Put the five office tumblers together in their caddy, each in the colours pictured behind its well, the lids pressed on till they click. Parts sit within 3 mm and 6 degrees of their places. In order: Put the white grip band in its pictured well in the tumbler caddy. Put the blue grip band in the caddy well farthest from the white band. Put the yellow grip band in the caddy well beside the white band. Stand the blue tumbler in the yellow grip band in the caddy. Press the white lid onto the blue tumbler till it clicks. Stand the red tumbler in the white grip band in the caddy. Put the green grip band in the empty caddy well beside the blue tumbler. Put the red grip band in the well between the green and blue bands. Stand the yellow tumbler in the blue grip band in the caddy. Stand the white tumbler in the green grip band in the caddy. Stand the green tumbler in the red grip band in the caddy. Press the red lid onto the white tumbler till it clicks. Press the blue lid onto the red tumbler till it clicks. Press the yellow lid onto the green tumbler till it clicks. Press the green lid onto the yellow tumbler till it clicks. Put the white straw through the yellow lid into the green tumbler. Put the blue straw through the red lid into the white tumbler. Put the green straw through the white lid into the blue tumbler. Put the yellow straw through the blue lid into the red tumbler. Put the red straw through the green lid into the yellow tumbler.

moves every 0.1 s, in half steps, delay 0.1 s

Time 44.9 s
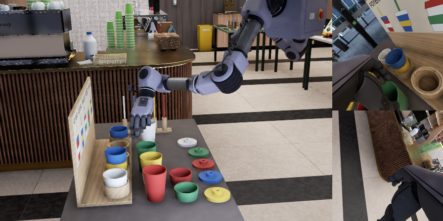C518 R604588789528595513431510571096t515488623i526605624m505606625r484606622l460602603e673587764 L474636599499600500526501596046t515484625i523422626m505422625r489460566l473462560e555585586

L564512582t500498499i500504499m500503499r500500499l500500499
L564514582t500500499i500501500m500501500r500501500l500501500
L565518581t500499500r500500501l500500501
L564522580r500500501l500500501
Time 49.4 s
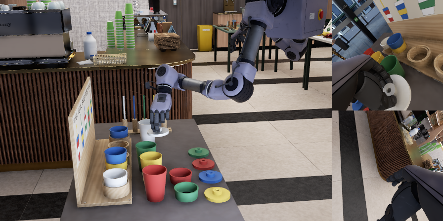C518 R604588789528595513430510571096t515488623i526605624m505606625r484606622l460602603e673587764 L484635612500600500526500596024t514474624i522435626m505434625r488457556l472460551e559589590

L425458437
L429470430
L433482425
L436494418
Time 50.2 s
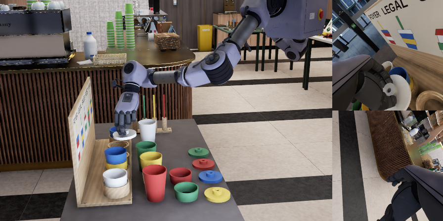C518 R604588789528595513430510571096t515488623i526605624m505606625r484606622l460602603e673587764 L455628578500600501526499597024t514474624i522435626m505434625r488457556l472460551e541570580

L478514455
L487508476
hold
hold
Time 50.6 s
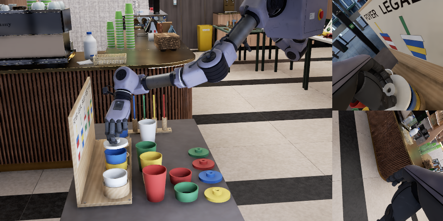C518 R604588789528595513430510571096t515488623i526605624m505606625r484606622l460602603e673587764 L451631569500600500526500596024t514474624i522435626m505434625r488457556l472460551e539570582

L502502501
hold
L500502500
L498508496506500499500
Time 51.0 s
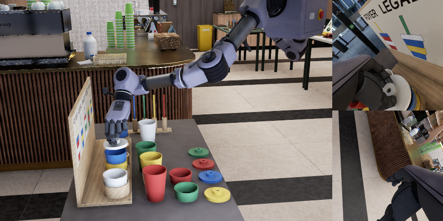C518 R604588789528595513430510571096t515488623i526605624m505606625r484606622l460602603e673587764 L451631569500600500526500596024t514474624i522435626m505434625r488457556l472460551e539570582

L497516493511500498500
L496516492511500498500
L496516495510500500500
L500514497506500499500
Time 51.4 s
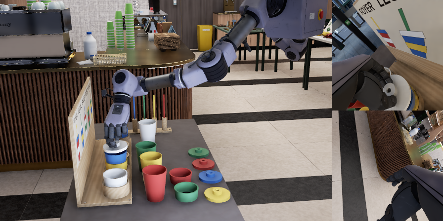C518 R604588789528595513430510571096t515488623i526605624m505606625r484606622l460602603e673587764 L450634568501600507526493596024t514474624i522435626m505434625r488457556l472460551e539570582

L500512500
L501508506
L501504508
L503504507494500501500
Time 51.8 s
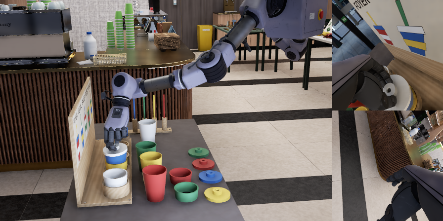C518 R604588789528595513430510571096t515488623i526605624m505606625r484606622l460602603e673587764 L451636569502600509526491596024t514474624i522435626m505434625r488457556l472460551e539571584

L501504506489500502500
L499506504489500502500
L502510501489500502500
L504512501
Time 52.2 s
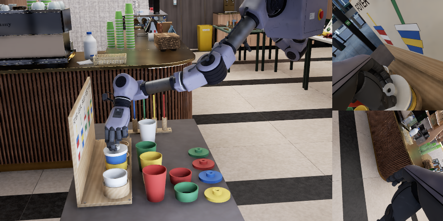C518 R604588789528595513431510571096t515488623i526605624m505606625r484606622l460602603e673587764 L451638569500600502526498596024t514474624i522435626m505434625r488457556l472460551e539574587

L508518503
L512526504
L515532506
L515532506
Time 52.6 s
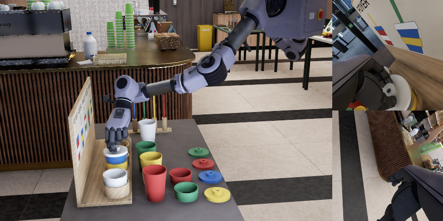C518 R603588789528595513430510571096t515488623i526605624m505606625r484606622l460602603e673587764 L451638569499600499527501596024t514474624i522435625m505434625r488457556l472460551e540575587

hold
hold
L509520501
L504510501t502489498i500505499m500505499
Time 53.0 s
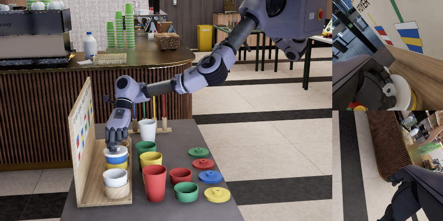C518 R604589789528595513430510571096t515488623i526605624m505606625r484606622l460602603e673587764 L451638569499600500527501596024t514474624i522435625m505434625r488457556l472460551e540575587

L502504501t501496500i500502500m500502500
L500500500t500501500i500499500m500499500
hold
L500498500i500499500
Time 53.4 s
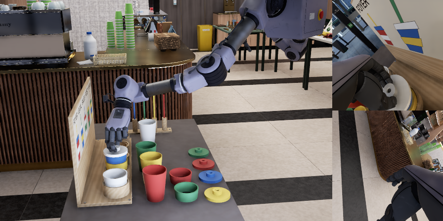C518 R604588789528595513431510571096t515488623i526605624m505606625r484606622l460602603e673587764 L451638569500600500526500596027t514476624i522434626m505433625r488457556l472460551e539575588

L500488500t500501500i500499500m500499500
L502478504i500499500
L510468517500504500500t500504500i500495500m500495500
L517464534500508500500t501508500i501490500m500492500r500502505l500501504
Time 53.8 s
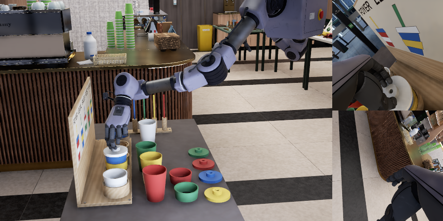C518 R604588789528595513430510571096t515488623i526605624m505606625r484606622l460602603e673587764 L452633571500600499528501596031t514477624i522432626m505431625r488457556l472460551e540572583

L525470547501510498500t501510500i501488500m500489500r500501505
L528474557501510498500t501511500i501488500m500489500r500501505l500501505
L524484546501508498500t500511500i501489500m500489500r500501505l500501504
L515492530501506498500t500512500i501489500m500489500r500501505l500501504
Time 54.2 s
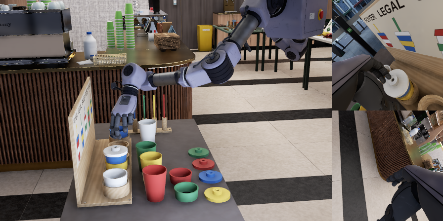C518 R604588789528595513431510571096t515488623i526605624m505606625r484606622l460602603e673587764 L457628582500600499534500594058t515490624i524417626m505417625r489459563l473461557e544570578

L507496515t500512500i501490500m500489500
Lt500511500i501490500m500489500
Lt500511500i501490500m500489500
Lt500506500
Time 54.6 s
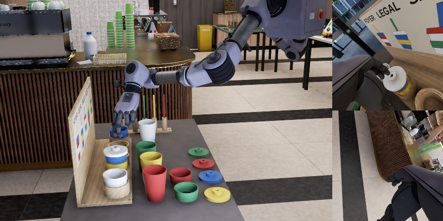C518 R604588789528595513430510571096t515488623i526605624m505606625r484606622l460602603e673587764 L458627584500600500535500594088t514505624i525402626m505403626r489460566l473462559e544570577

Lt501502500
B500500506
B499502520
B498503537
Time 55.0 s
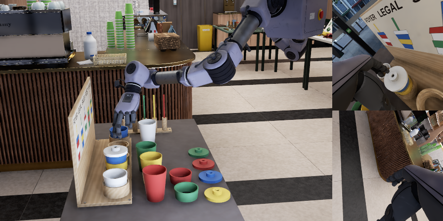C518 R601588788528595514429510569096t515488623i526605624m505606625r484606622l460602603e670587765 L460628579501600500533500594093t515507624i525400626m505399626r489460566l473462559e546570575

B497504552
B496505560
B496505560
B497504552
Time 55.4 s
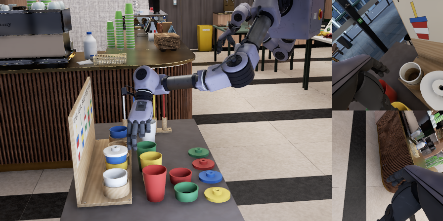C518 R580588778525595519418511556096t515488623i526605624m505606625r484606622l460602603e653587767 L477627548500600500517500599093t515507624i525400626m505399626r489460566l473462559e562570559

B498503541
B499502522
hold
hold
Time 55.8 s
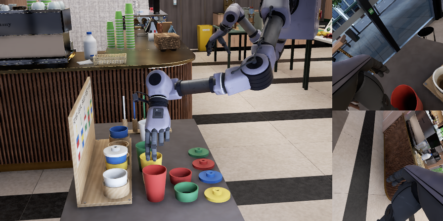C518 R571588772523595521414511549096t515488623i526605624m505606625r484606622l460602603e644587767 L487627534500600500508500600093t515507624i525400626m505399626r489460566l473462559e571570552

hold
hold
hold
hold
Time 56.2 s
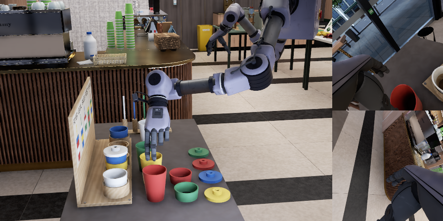C518 R571588772523595521414510550096t515488623i526605624m505606625r484606622l460602603e644587767 L486627535501600500509500600093t515507624i525400626m505399626r489460566l473462559e571570552

hold
L502514501
L502530504
L504548505
L504558505499502502500
